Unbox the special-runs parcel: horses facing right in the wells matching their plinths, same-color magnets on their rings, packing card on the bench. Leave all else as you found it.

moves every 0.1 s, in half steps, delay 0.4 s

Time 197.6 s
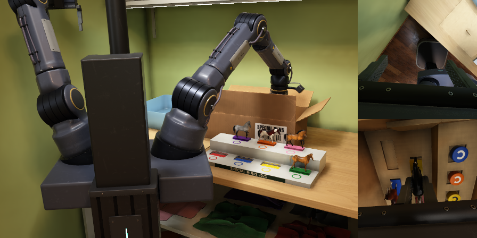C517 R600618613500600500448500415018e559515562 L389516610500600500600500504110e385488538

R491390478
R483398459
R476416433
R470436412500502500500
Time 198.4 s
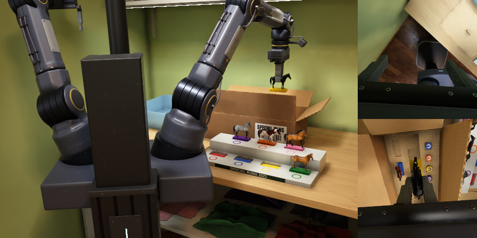C517 R596570602500600500448500415018e547494540 L388516610500600500600500504110e385488538

R460504390
R461512392500502500500
R463528395500504500500
R466546401
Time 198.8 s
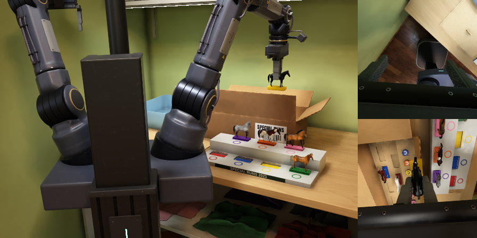C517 R589567583500600500447500415018e541487524 L388516610500600500600500504110e385488538

R469564410
R473580424
R478590441498502501500
R483600455
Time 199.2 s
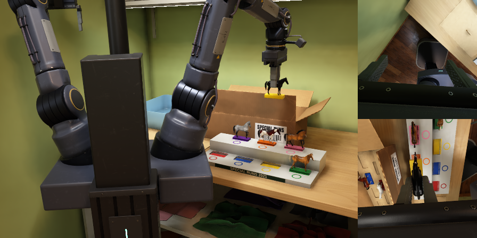C517 R581570560501600500445501416018e532484506 L388516610500600500600500504110e385488538

R489606467
R493610479
R495608487
R498594492
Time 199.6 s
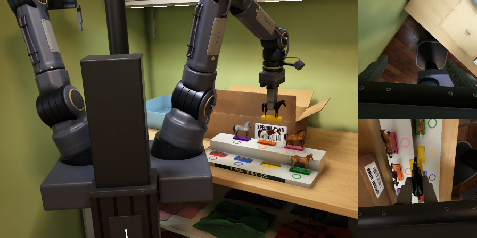C517 R576587544500600500444500417018e528484501 L388516610500600500600500504110e385488538

R499570494
R501534497
hold
R499496498
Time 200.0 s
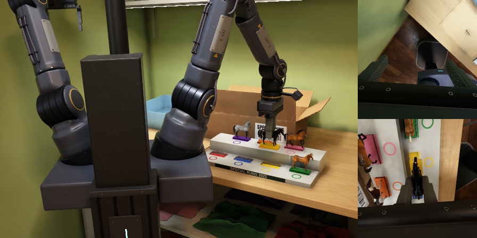C517 R574610539500600499444499417018e538486517 L388516610500600500600500504110e385488538

hold
hold
R504510507496502493500
R507520514493502488500
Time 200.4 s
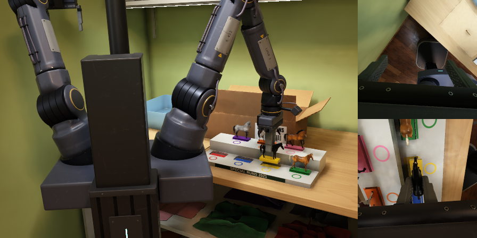C517 R574620539500600499444499417018e545489527 L388516610500600500600500504110e385488538

R504518512494500489500
R500512504496500493500
R498508501
R497508499
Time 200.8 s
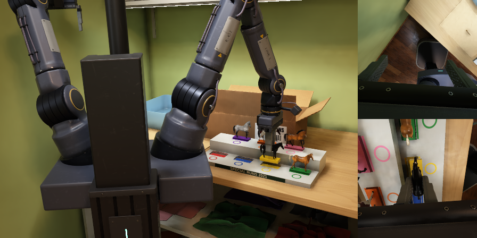C517 R574621540503600498443500418018e546490530 L388516610500600500600500504110e385488538

R497506499502500504500
R499504498503500505500
R501506497506500508500
R503508496508500511500
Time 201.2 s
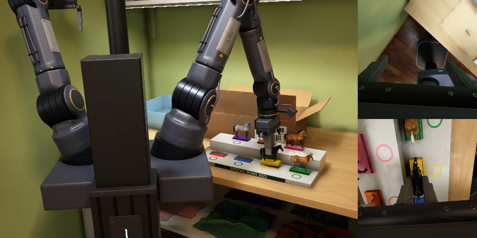C517 R575624541507600495443500418018e546491534 L388516610500600500600500504110e385488538

R503506496506500508500
hold
hold
hold
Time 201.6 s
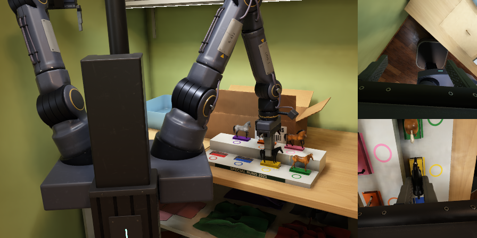C517 R575625541504600497443500418018e549493533 L388516610500600500600500504110e385488538

R497500499500500500513
hold
hold
hold
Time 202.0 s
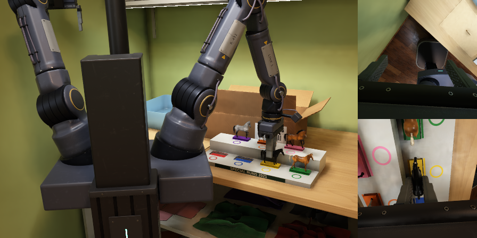C517 R575626541500600500443500418018e551494532 L388516610500600500600500504110e385488538

hold
hold
R501492497
R501464497
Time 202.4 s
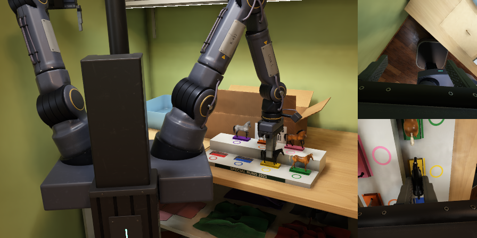C517 R575626541500600499443500418028e551494532 L388516610500600500600500504110e385488538

R500430500
R499404503
R499396507
R504394516
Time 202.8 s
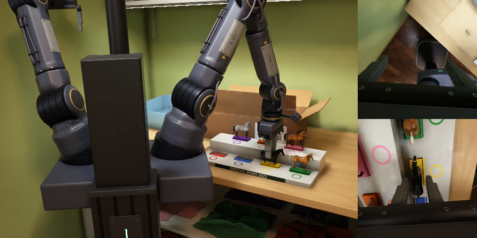C517 R575626541500600500443500418031e551493531 L388516610500600500600500504110e385488538

R509398529
R510406545
R513414559501498502500
R516428573
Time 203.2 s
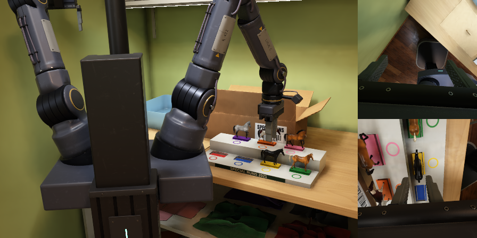C517 R575608542500600500443500418031e538485517 L388516610500600500600500504110e385488538

R520442585500498500500
R523458594500498500500
R523470599
R522482602500498500500
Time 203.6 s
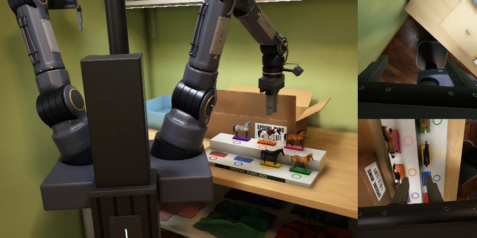C517 R577588551500600500444500417031e532484506 L388516610500600500600500504110e385488538

R524490605
R524500601502498499500e537526578
R524506601503498501500
R524512598
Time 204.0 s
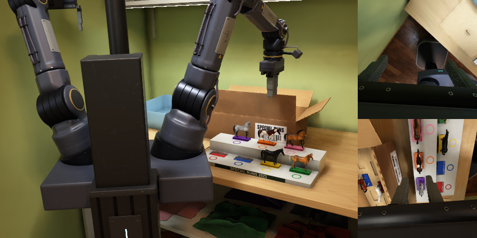C517 R583577574500600500445500417031e539486520 L388516610500600500600500504110e385488538

R524516601502498499500
R523522599502496499500
R523530594
R522544590
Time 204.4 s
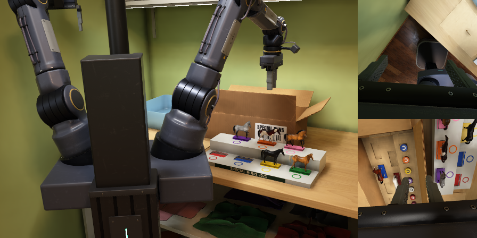C517 R588578596499600500446499416031e547493538 L388516610500600500600500504110e385488538

R519556583
R517570570502498499500
R513580554
R509582534
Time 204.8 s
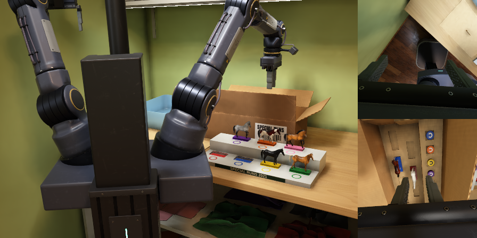C517 R592582615499600500447500415031e551501552 L388516610500600500600500504110e385488538

R505574518
R502542504
R499514498
hold
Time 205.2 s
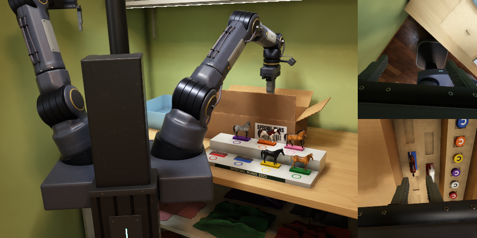C517 R596597631499600500448499414031e555517567 L388516610500600500600500504110e385488538

hold
hold
hold
hold
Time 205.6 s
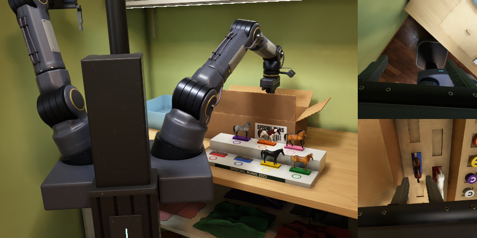C517 R597608633499600500448500415031e556522571 L388516610500600500600500504110e385488538

R496496497
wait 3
R501526497499500498505
R501554497
R501568497
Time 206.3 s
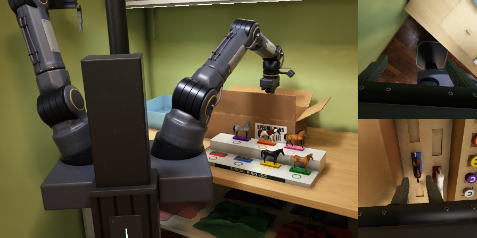C517 R596608633500600500448500415031e556522571 L388516610500600500600500504110e385488538

R501564497500500500500
R501552497
R499538498e512524505
R499518498
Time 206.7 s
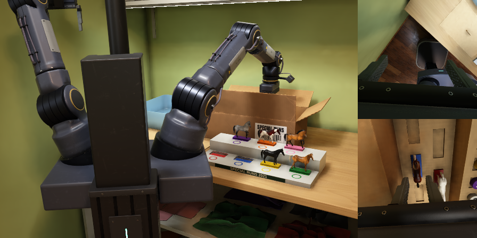C517 R596615633500600500448500415031e557525572 L388516610500600500600500504110e385488538

hold
hold
hold
R499498498500500500477
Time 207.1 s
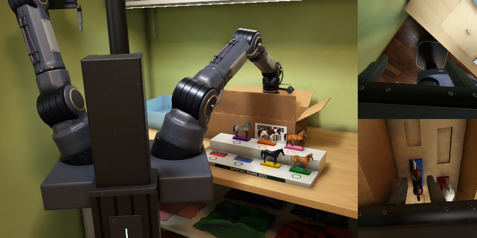C517 R597626633500600500448500415036e559531574 L388516610500600500600500504110e385488538

hold
hold
hold
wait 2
R497494499
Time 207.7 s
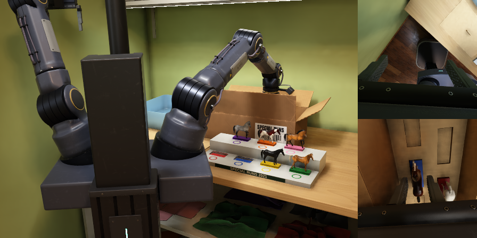C517 R597626633500600500448500415028e559531574 L388516610500600500600500504110e385488538

R497472499500500500495
R499446498
R498416496
R497396495
R495384491
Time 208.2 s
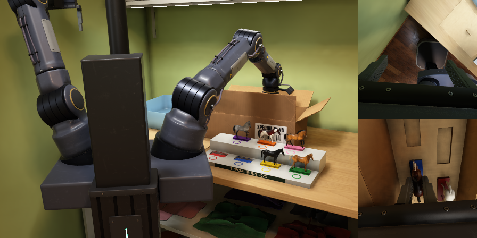C517 R597626633500600499448500415017e559531574 L388516610500600500600500504110e385488538

R492388484
R484388474
R479392464
R472400451500502500500
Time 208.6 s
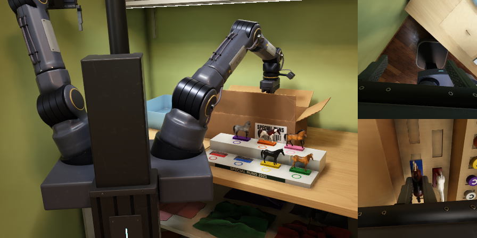C517 R597607633500600500448500415017e557523571 L388516610500600500600500504110e385488538

R466410439
R459426427
R453438414
R446458406498502501500
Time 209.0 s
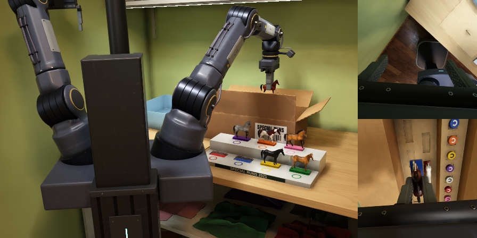C517 R593584627500600500448500415017e553511563 L388516610500600500600500504110e385488538

R444472403
R443486401500502500500
R442496399
R444504398498502501500
